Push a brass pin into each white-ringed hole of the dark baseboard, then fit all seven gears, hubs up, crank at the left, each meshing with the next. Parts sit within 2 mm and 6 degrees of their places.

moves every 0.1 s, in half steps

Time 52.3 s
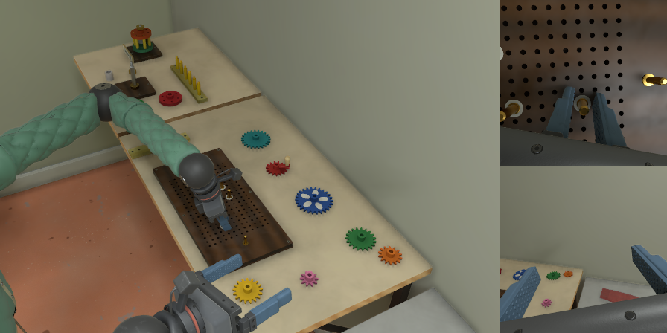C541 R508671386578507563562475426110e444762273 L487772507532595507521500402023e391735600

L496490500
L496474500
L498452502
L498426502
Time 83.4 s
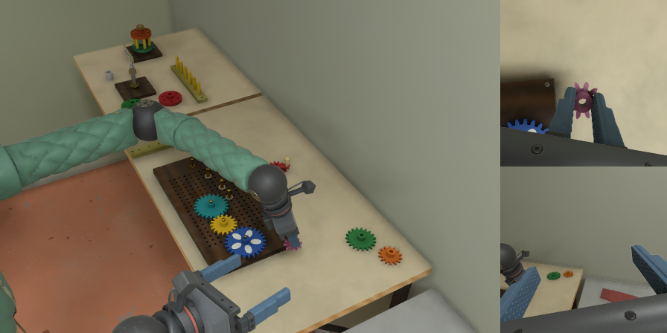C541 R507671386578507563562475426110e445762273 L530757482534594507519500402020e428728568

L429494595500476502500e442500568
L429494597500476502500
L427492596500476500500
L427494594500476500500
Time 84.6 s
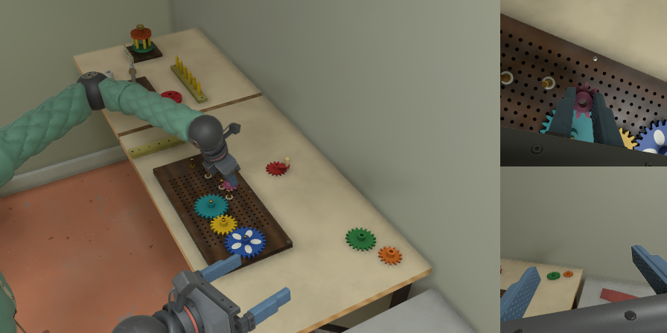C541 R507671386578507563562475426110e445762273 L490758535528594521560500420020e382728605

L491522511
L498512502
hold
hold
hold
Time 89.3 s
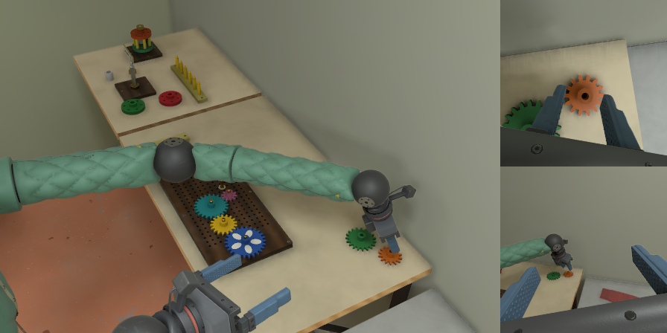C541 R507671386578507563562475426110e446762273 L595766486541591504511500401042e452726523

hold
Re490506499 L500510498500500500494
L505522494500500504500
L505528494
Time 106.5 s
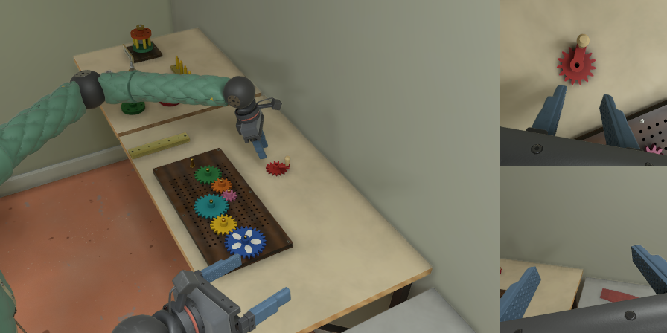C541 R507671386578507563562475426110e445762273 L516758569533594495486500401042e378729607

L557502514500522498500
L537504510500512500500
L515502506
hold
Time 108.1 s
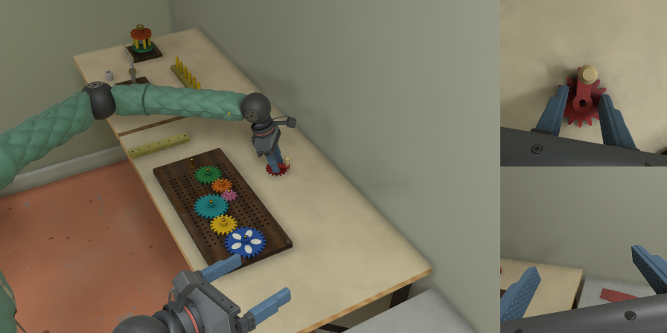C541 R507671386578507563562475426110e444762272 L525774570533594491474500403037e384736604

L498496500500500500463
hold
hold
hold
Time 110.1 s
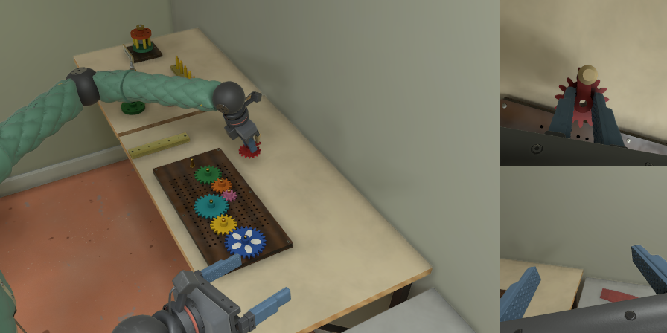C541 R507671386578507563562475426110e444762272 L503756571527594520558500418020e374727609

L454496501500460500500
L456494499500460500500
L454494499500458500500
L454494501500458500500
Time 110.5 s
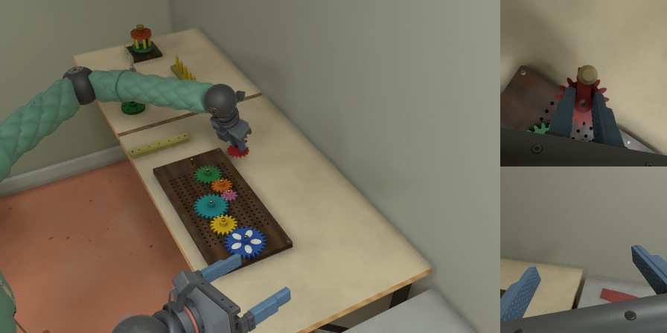C541 R507671386578507563562475426110e444762272 L494756571521594527579500438020e371727611

L452496501500460500500e496498502
L454496501500460500500e500496500
L454496501500460500500
L454496501500460502500
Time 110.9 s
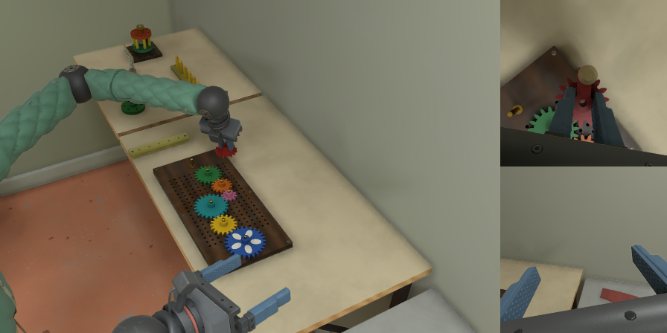C541 R507671386578507563562475426110e445762273 L485755571513594532593500464020e368727612

L454494499500460502500
L454496499500460500500e494480503
L452496499500458500500e489458505
L452494499500460500500e488446503
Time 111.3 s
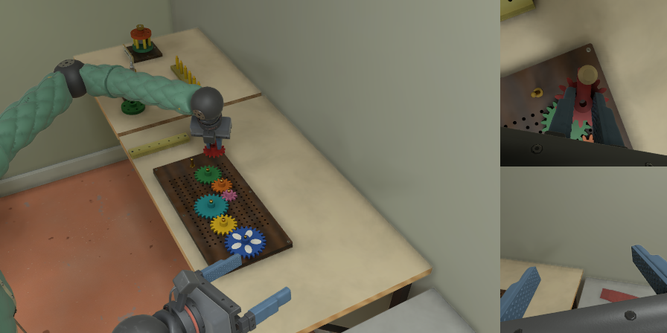C541 R507671386578507563562475426110e444762273 L475755571503594534600500492020e365722613

L454494497500460500500e492448501
L454498499500460500500e490454501
L452498499498460500500e488462501
L446504496498460500500e484468502
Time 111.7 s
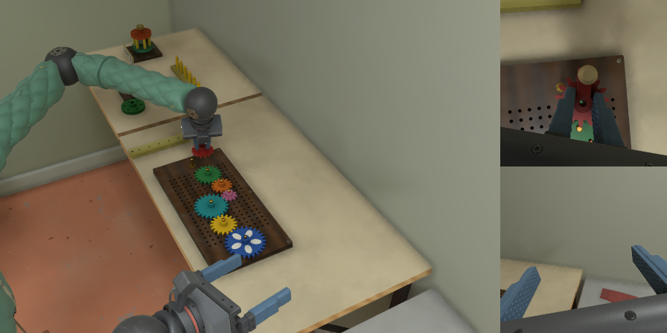C541 R507671386578507563562475426110e444762272 L466755571493594533598500520020e360712614

L442512498500462500500e479476504
L456520499500476500500
L476526499500490502500
L492518499
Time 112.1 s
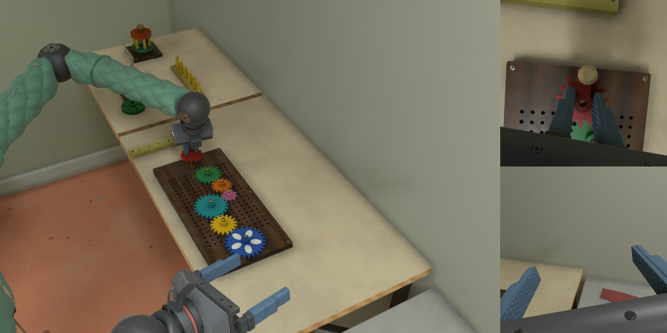C541 R507671386578507563562475426110e444762272 L459760570488594532594500534020e355710615

L498506500
hold
hold
hold
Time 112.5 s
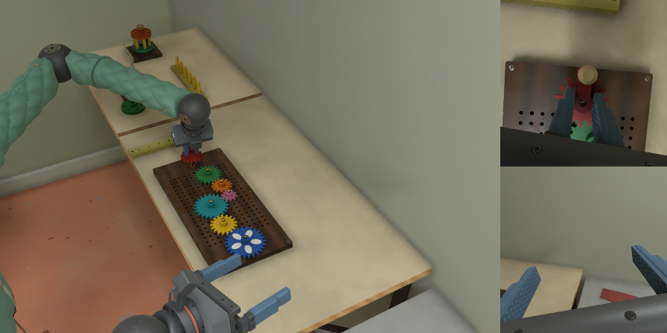C541 R507671386578507563562475426110e444762272 L459760570488594532594500534020e355710615

hold
L498502500
L498508498500502500500
L498512498
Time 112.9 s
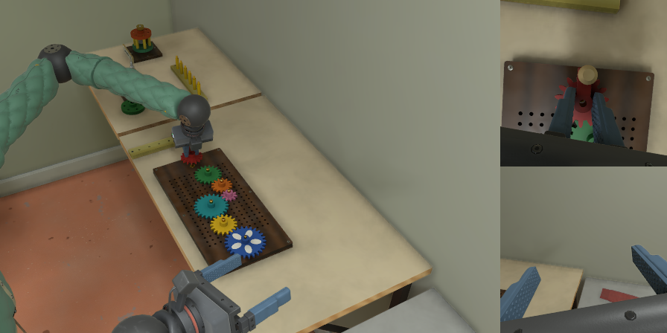C541 R507671386578507563562475426110e444762272 L459762570488594532594501534020e355711615

L498516500
L498520500
L498528500
L498528500
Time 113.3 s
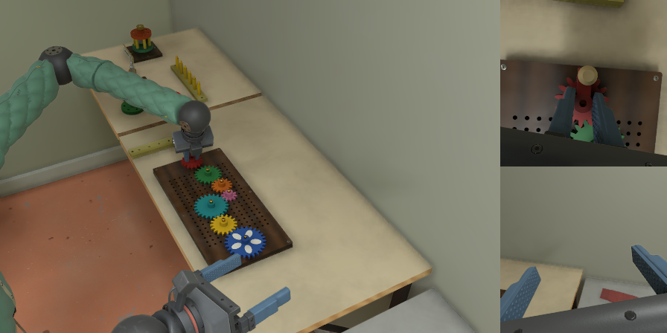C541 R507671386578507563562475426110e444762272 L459767570488594533594501533020e356712615

L498524500
L498514500
hold
hold
hold
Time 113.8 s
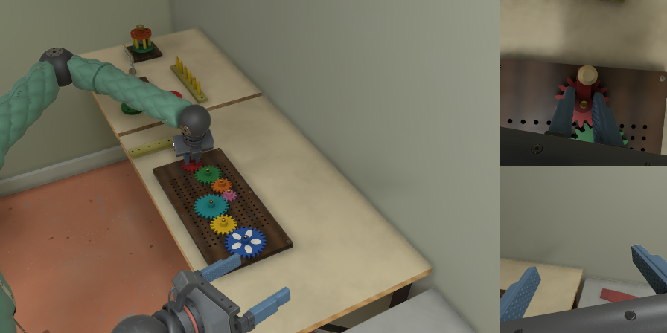C541 R507671386578507563562475426110e444762272 L459769570488594533594500534020e356714615

L498498500
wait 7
L498498500500500500510
L498498500500500500509
hold
hold
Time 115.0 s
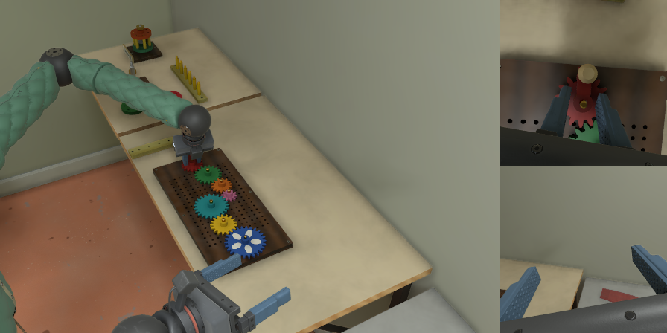C541 R507671386578507563562475426110e444762272 L459769570488594533594501533030e356714615

hold
L498482500
L498462500
L498436500498502498500
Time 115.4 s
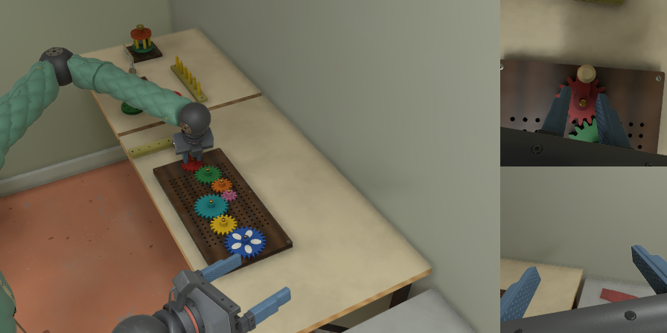C541 R507671386578507563562475426110e444762272 L459766570488594532594501533029e356713615

L498416500500506498500
L500408496500516500500
L501420490500528500500e511470493
L504434480500536500500e509472495
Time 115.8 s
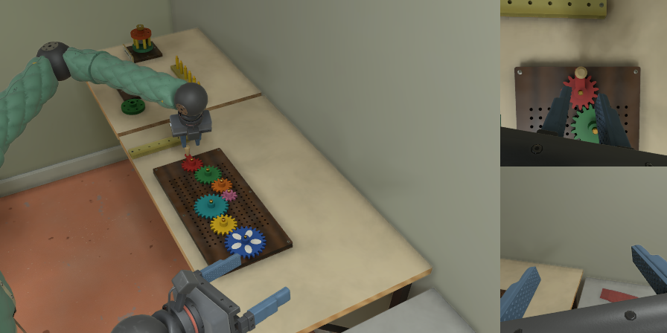C541 R507671386578507563562475426110e444762272 L459750569492594533597500523029e355708615

L505440470500538500500e509458493
L507450458500538500500e515454490
L506456448500538500500
L504466448500532500500
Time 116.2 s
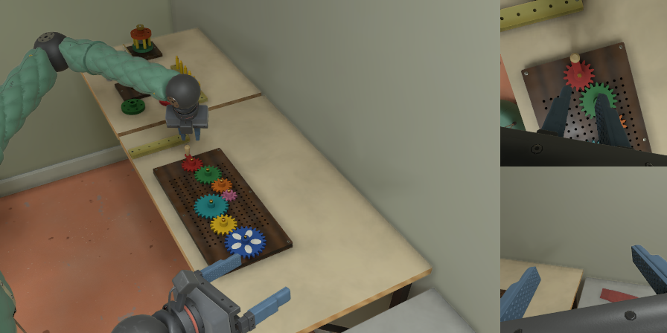C541 R507671386578507563562475426110e444762272 L461739561501594534600500496029e356700614

L505470456500524500500
L501480470500514500500
L500490486
hold
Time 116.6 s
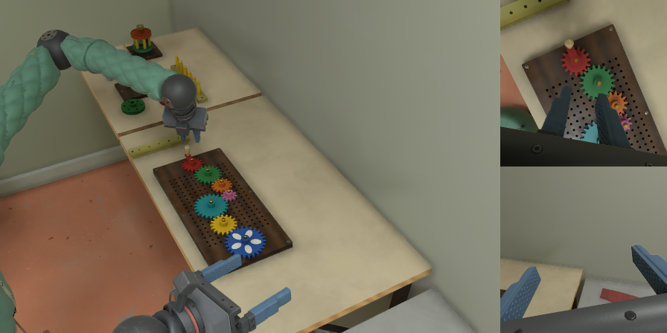C541 R507671386578507563562475426110e444762273 L462735555505594534599500484029e359698612

hold
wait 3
L496498502
hold
hold
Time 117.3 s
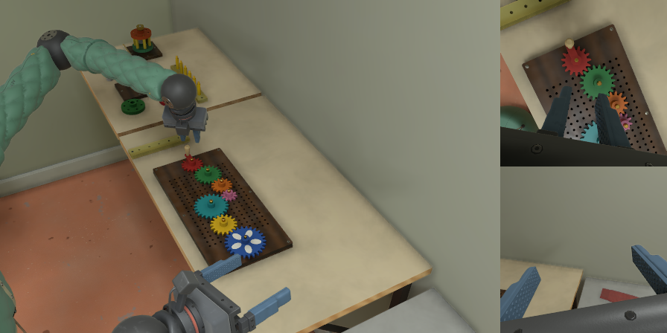C541 R507671386578507563562475426110e444762272 L461736555505594534599500484029e359698612

hold
hold
hold
hold
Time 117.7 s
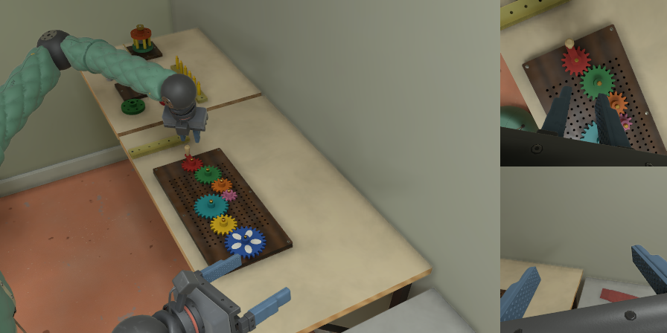C541 R507671386578507563562475426110e444762272 L461736555505594534599500484029e359698612

hold
hold
hold
hold
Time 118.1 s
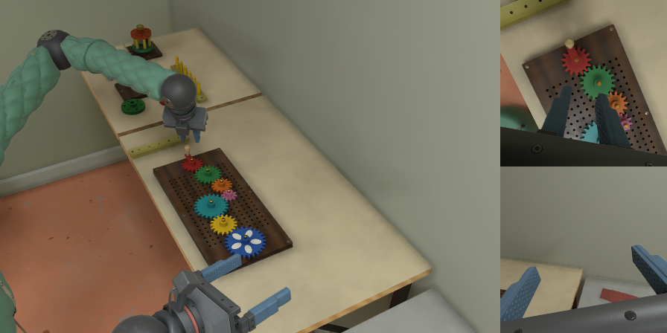C541 R507671386578507563562475426110e444762272 L461736555505594534599500484029e359698612

done
